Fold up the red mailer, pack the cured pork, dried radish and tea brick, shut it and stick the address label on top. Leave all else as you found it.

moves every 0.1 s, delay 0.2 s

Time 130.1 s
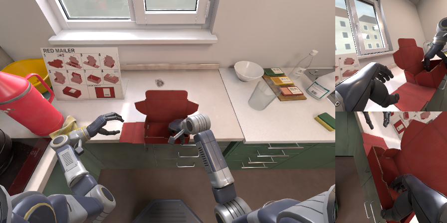C552 R512662336510599492439513578063t516506624i520584625m504585625r488581621l473583610e550634254 L438651344570564532466570437045t515483624i521423625m504423625r488423622l472421609e444632261 E500552

L488505486515504508500
L489510489515504507500
L491514492516504507500
L492516492516503508500
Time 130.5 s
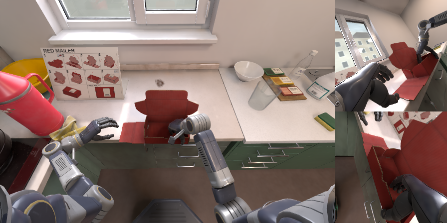C552 R512662336510599492439513578063t516506624i520585625m504585625r488581621l473583610e550634254 L433653338565562544454578457045t515483624i521423625m504423625r488423622l472421609e442632261 E500552

L491516492515503509500
L491516492515504508500
L491517493515504508500
L491518493515504508500t499510501
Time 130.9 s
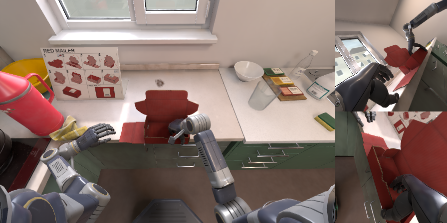C552 R512662336510599492439512578063t516506624i520585625m504585625r488581621l473583610e550634254 L428660335560557555443579480039t515477624i521423625m504423625r488423622l472421609e438631264 E500552

L492517494514503508500t499517502
L495513497508501505500t498523503
Lt498521502
Lt497513501
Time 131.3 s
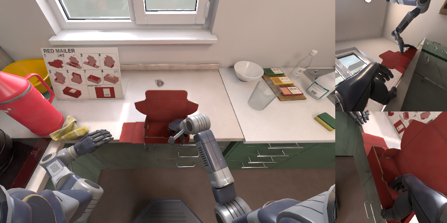C552 R512662336510599492439513578063t516507624i520585625m504585625r488581621l473583610e550634254 L424666332557550565434575500040t517478623i521423625m504423625r488423622l472421609e433630266 E500552

L501500502500500501500
Lt496504500
Lt495501500
Lt495500500
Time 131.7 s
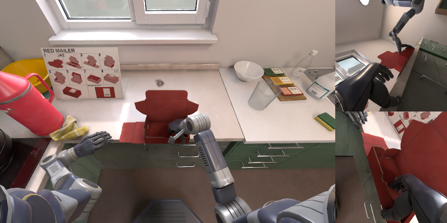C552 R512662336510599492439513578063t516506624i520585625m504585625r488581621l473583610e550634254 L424666331557550565433575501052t517491625i521423625m504423625r488423622l472421609e433630266 E500552

Lt494498500
Lt494497499
Lt494496499
Lt493495499
Lt493494499
L504505502501499500500t493493499
L510520499503497498500t493492499
L516528498503496497500t494493500
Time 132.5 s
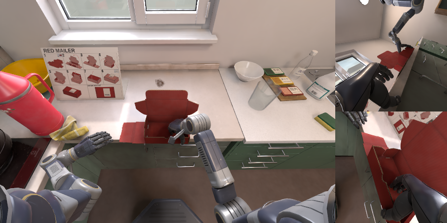C552 R512662336510599492439513578063t516506624i520585625m504585625r488581621l473583610e551634254 L425667331557550566433575500049t515487624i521423625m504423625r487423622l472421609e434630266 E500552

L517517499t500498500
L516508501t504501501
L517505502499500501500t505502500m500507500
L516500503498501502500m501508501
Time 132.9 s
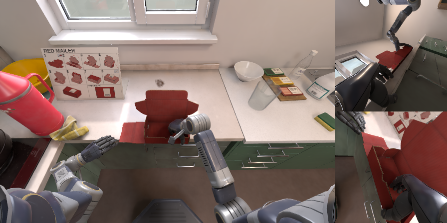C552 R512662336511599492439513578063t516507624i520585625m504585625r488581621l473583610e551634254 L430674330556545570436577501046t512482624i521423625m504418625r488423622l472421609e436631264 E500552

L512488506495504504500m501509501
L511478509492507505500m501506501
L512473510490509505500
L514472509489510506500i499494501m501496502
